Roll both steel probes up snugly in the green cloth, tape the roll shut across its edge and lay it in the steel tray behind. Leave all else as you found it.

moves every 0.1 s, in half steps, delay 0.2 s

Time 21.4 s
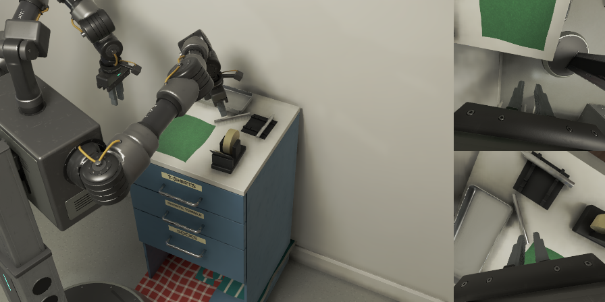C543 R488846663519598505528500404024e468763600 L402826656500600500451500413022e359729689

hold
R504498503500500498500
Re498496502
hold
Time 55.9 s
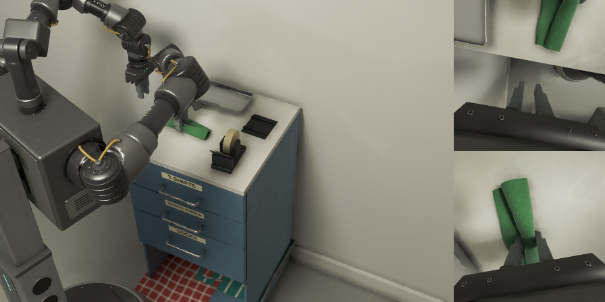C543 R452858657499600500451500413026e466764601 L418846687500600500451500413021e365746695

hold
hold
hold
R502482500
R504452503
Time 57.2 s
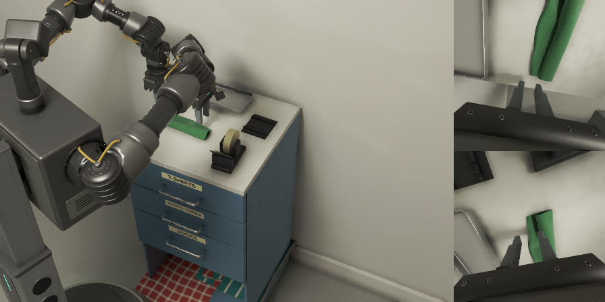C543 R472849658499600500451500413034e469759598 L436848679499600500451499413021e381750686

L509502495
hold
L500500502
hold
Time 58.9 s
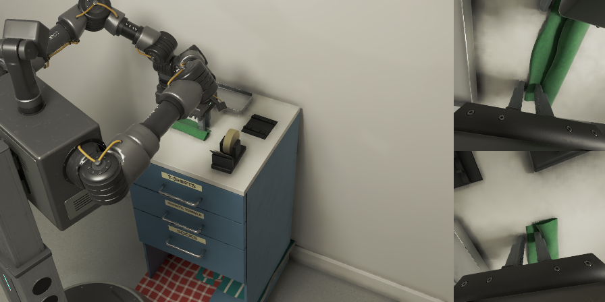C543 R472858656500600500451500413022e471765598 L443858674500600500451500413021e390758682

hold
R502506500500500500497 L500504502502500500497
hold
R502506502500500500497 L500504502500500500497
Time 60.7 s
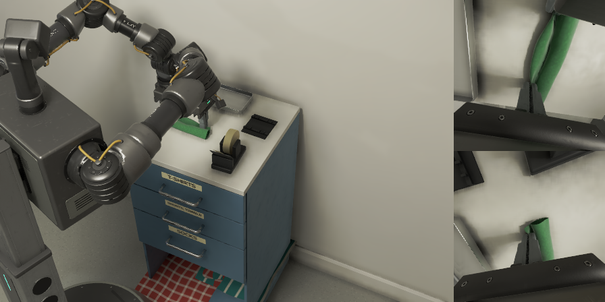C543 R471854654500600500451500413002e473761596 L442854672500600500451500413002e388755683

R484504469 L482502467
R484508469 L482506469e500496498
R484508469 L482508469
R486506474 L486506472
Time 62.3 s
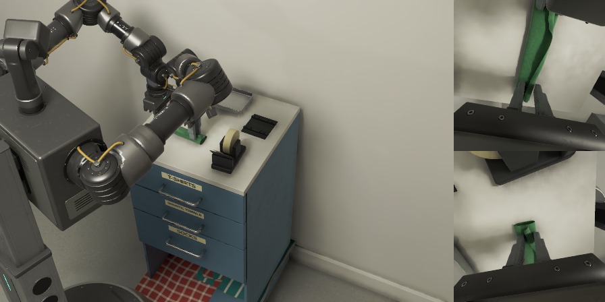C543 R464854643500600500451500413020e481758589 L435854660500600500451499413020e387753683

R502422472510498501500 L504458499490502482500
R502420446522494503500e563440410 L510474497475504460500
R504424428530490504500 L514494500467504447500
R504426426532490504500 L516504504467504445500e376562577
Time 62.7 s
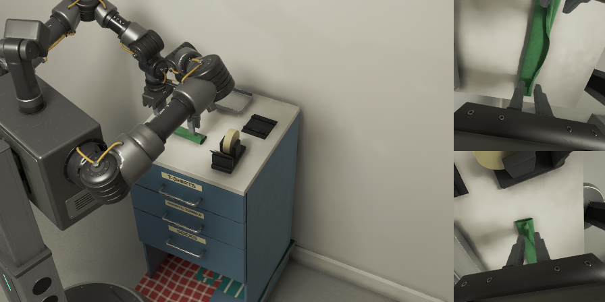C543 R464844640500600503451502413020e484751584 L436848660505600497450500413020e383750685

R511434423530492504500 L511504506476504458500e406554551
R520442418530492504500 L506502503487502478500
R532452418528492504500
R542464415524492503500
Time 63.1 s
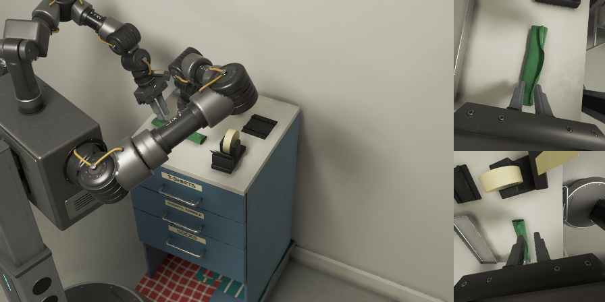C543 R465829625497597524457521412020e499742558 L438847660538590477447500415020e360760700

R546474418522492503500e534520347
R543484423520494503500
R540496431518494503500
R539508437514496502500
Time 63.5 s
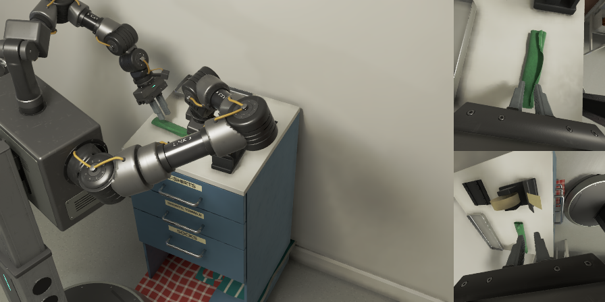C543 R473821607493591542461536415020e508744527 L439847660540588475447500415020e358761701

R533512454508498501500
R517508478
hold
hold
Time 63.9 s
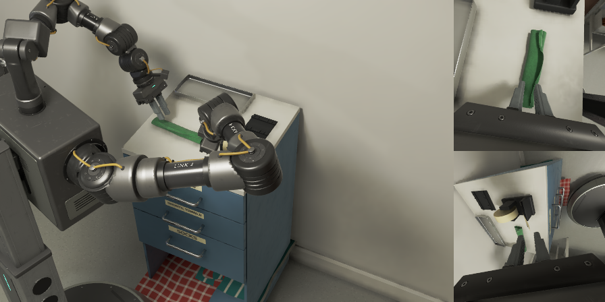C543 R481821594491585551463545418020e510753503 L439847660540588475447500415020e358762701

R498500502500500500500
hold
hold
hold
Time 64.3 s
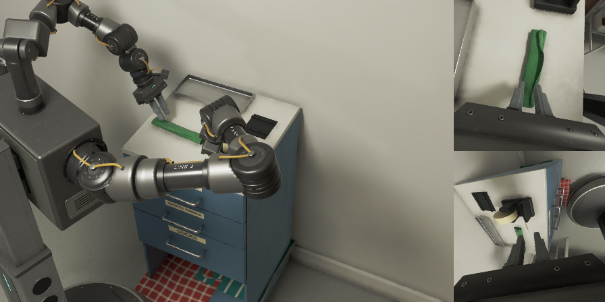C543 R482822594491586551463545418020e510753501 L439847660540588475447500415020e358762701

R500498502500500500506 L500500500500500500530
hold
hold
hold
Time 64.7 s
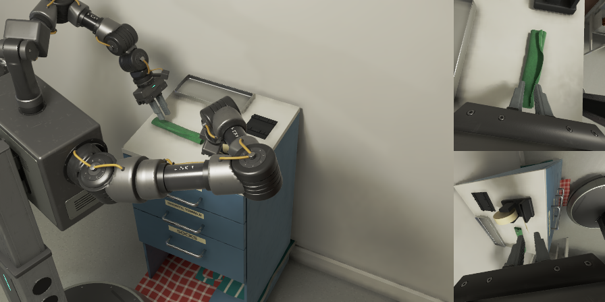C543 R482822594490585551463545418020e510753501 L439847660540588475447500415020e359762701

hold
hold
R500504502 L500506500
R501514506 L502522498
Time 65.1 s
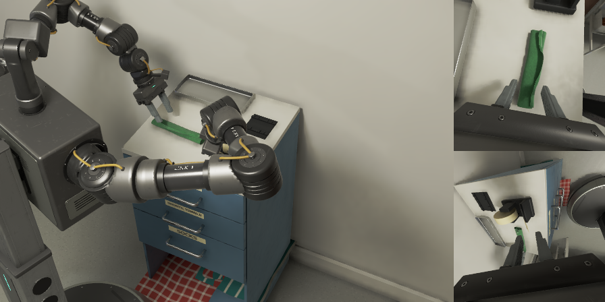C543 R482821594490585551463545418026e510753501 L439847660540588475447500415050e359761701

R505522509 L507538495
R507526511 L511546493
R506528513 L511542495
R504528513 L505524497
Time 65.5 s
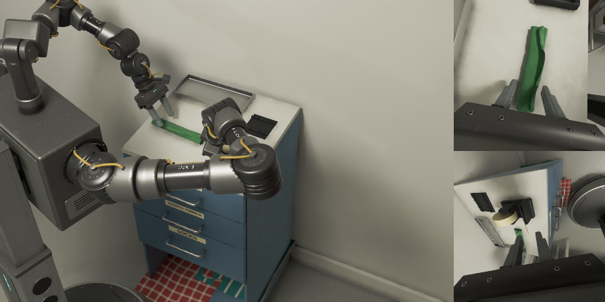C543 R482825595490585551463545418026e510755503 L440853659540588475447500415050e360765701

R503524510
R501512504
hold
hold
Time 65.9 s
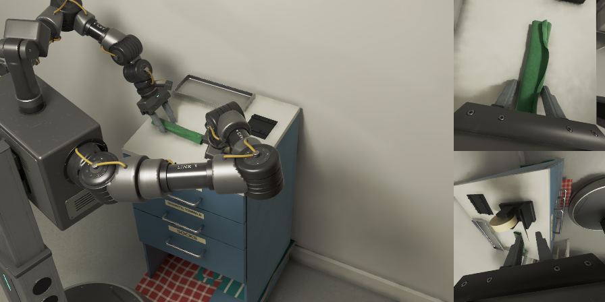C543 R483830598490585551463545418026e511758506 L441857659540588475447500415050e362769700

R500500500
R500500500500500500474 L500500500500500500482
hold
hold
hold
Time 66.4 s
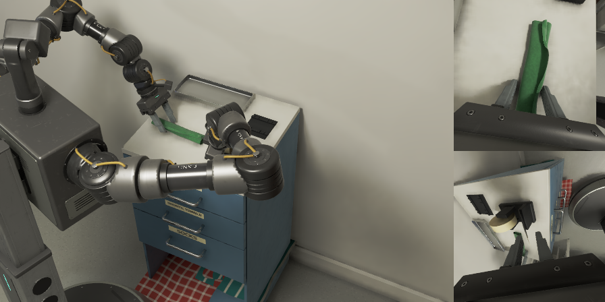C543 R484830598490585551463545418026e512758506 L441857659540588475447500415050e362769700

hold
hold
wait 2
R502496502e497488504
R505482511
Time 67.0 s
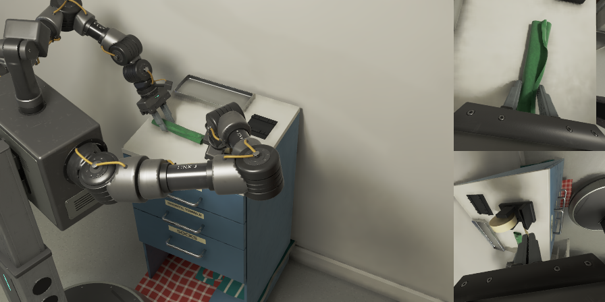C543 R484830598490585551463545418002e512758506 L441857659540588475447500415032e362769700

R507466519
R509460523
R507454523
R502452529
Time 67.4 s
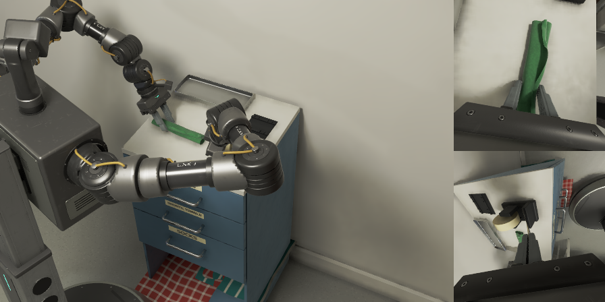C543 R485828600490586551463544418002e511755508 L441857659540588475447500415032e362769700

R492456541
R475468563500504500500
R460480583500506500500
R450492594498506500500e484470615
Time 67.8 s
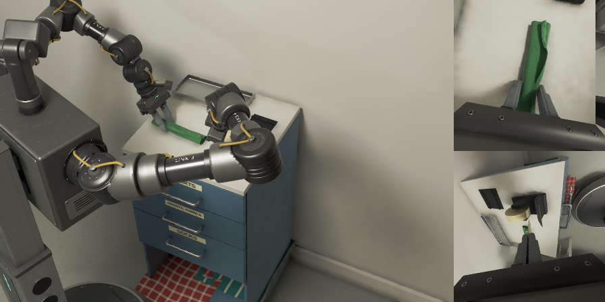C543 R485818606490585551463545419002e510750513 L441857658540588475447500415032e362769700

R448504594498506500500e480478614
R451518592500508500500e476494616
R452530594502508500500e474510613
R455540593500508500500e468518611
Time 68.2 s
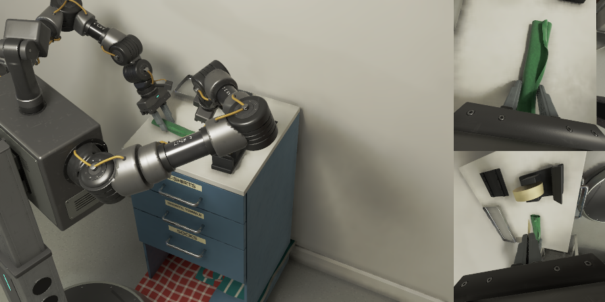C543 R476816625492586550460544420002e507744535 L441857659540588475447500415032e362769700

R455544587500508500500e465524602
R451550572500506500500e465532592
R450558555502506500500e469536576
R451570535
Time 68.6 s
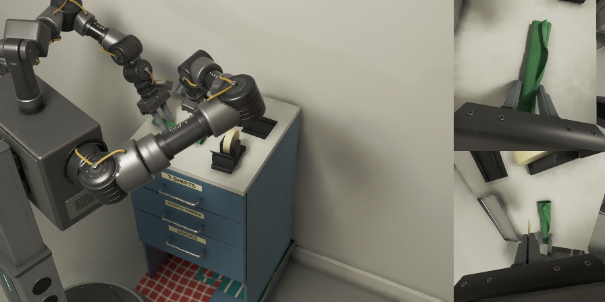C543 R466824644495586550455543422002e501747559 L441857659540588475447500415032e362769700

R457566520
R475542509500502500500
R490516503
hold
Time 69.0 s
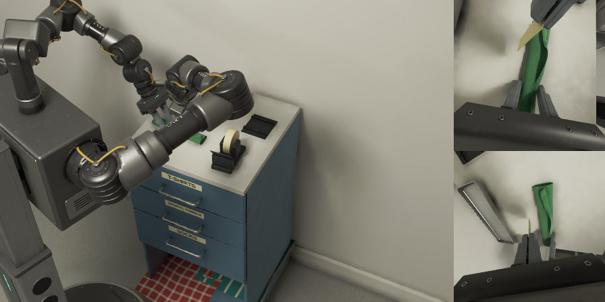C543 R457836653496586551453543423002e495756573 L441857659540588475447500415032e362769700

hold
R500500500
hold
R498504498500500500507 L500500500500500500497
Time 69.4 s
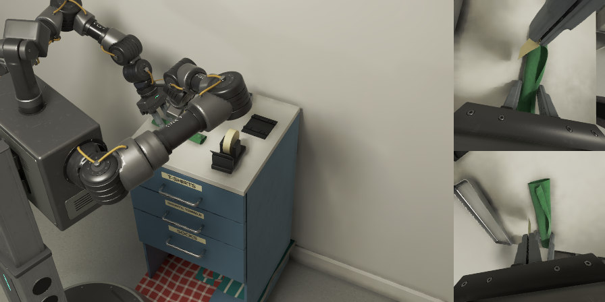C543 R454839653497586551453543423002e494757574 L441857659540588475447500415032e362769700

R495518491
R492528483
R489524478 L500500500500500500497
R488516474
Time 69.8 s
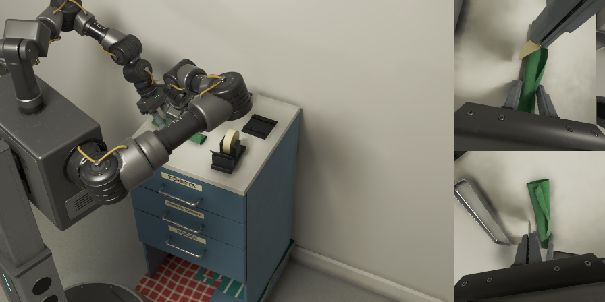C543 R454841653497586551453544423002e495758574 L441857659540588475447500415029e362769700

R486518474502500498500 L500500500500500500497
R485526476505500497500
R489532480507500497500
R490534482
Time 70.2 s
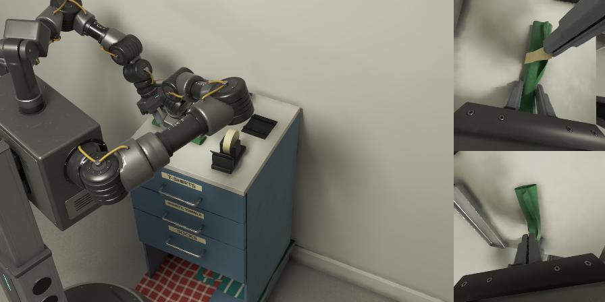C543 R451845648497586551453544424002e496762574 L441857659540588475447500415026e362769700

R494534487502500498500e502526502
R497528493e499520504
R496516497e500512500
Re500504500
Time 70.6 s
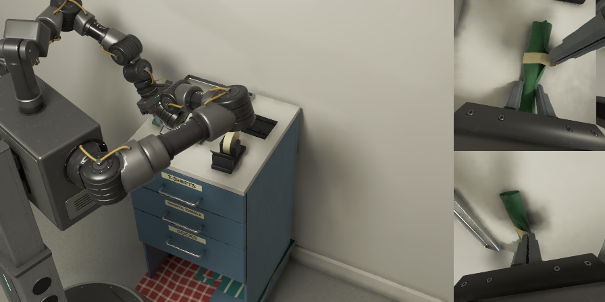C543 R449852644499584554454547425002e497768573 L441857659540588475447500415026e362769700

hold
hold
hold
R500500500500500500514
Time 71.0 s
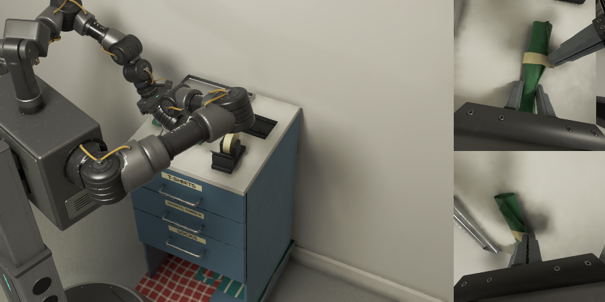C543 R449854644499584554454548425002e497769574 L441857659540588475447500415026e362769700

hold
hold
hold
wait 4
R500500498
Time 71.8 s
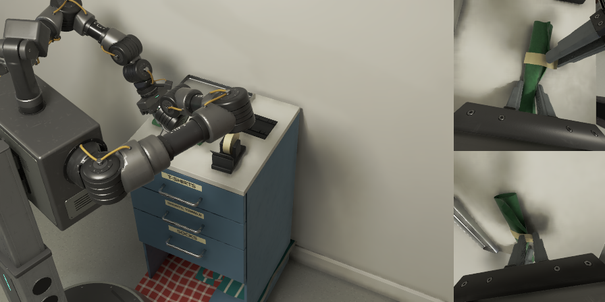C543 R449854644499584554454548425016e497769574 L441857659540588475447500415026e362769700

R493500489
R487500478495500503500
R484494471493500505500
R487486476489500507500
R493472489485500508500
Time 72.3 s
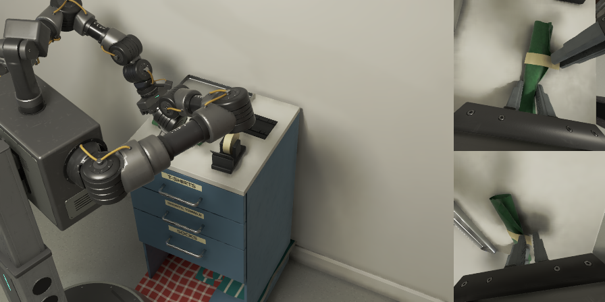C543 R447854641498585553453546424016e497769574 L441857659540588475447500415026e362769700

R501460504482500512500e492452501
R503468508487500508500
R501486504493500505500
R500496500498500502500
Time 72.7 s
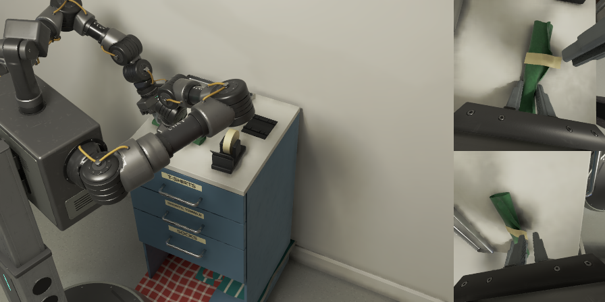C543 R447848639492590544450534420016e496762573 L441857659540588475447500415026e362769700

L500500500
R500500500
hold
R500500502498494498484 L500500500500500500519
R503502507493466491500
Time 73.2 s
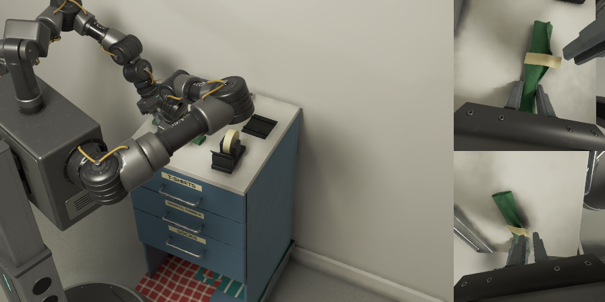C543 R447847639491590542450533420016e496760573 L441857659540588475447500415026e362769700

R506506513488436482500 L498496502
R506508517487420478500 L487474508
R505506519485414478500e462472539 L475452517
R506504517485416478500e451464546 L462444527503498505500
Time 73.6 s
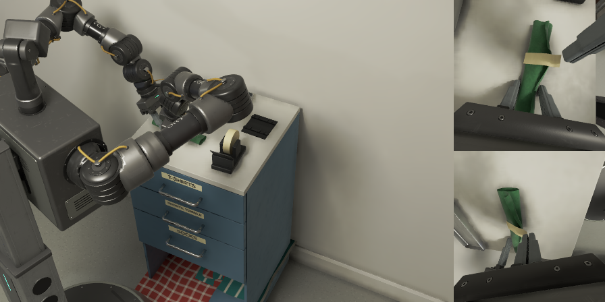C543 R447848641488593536472531409000e494759575 L441857659540588475447500415045e362769701

R508504515485414478500 L451450535505498509500
R510506516485416478500 L443458544508498513500e459444502
R514506518487416476500 L440464550510496518500
R514506518487416476500 L440466550510496518500
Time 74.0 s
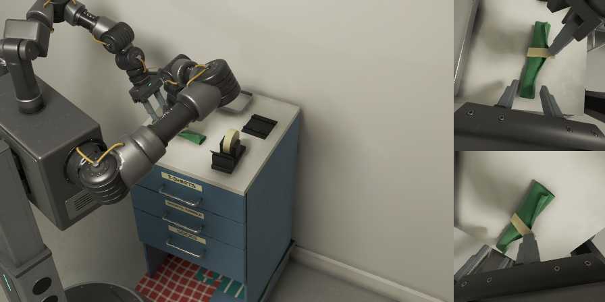C543 R449849644487598517535520409000e485753584 L433847664538590477448500415045e354761702

R512506518487422478500 L443470546510496518500
R507522511492450487500e461518533 L461480531
R505536507 L484492514503500507500
R514530516e498538512
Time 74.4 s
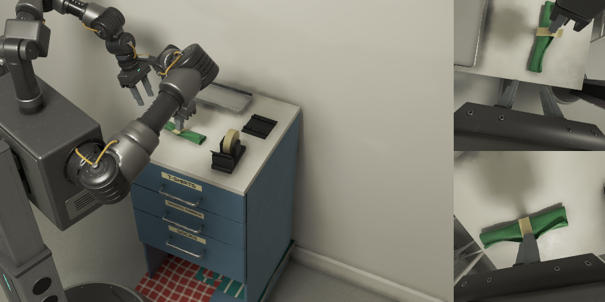C543 R451851648498600501583503444000e470749595 L421839674528595484450500413045e346751702

R524512534e490532515 L504500499
R524504542e481530520
R522502542e479530519
R512492526e488516510
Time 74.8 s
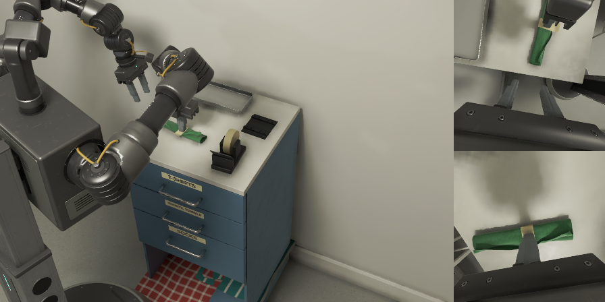C543 R454855652499600500587501451000e468756598 L419838676525596485450500413045e346749702

R504480503e502496498
R491482477e520488487
R479494461e527488482
R482510471
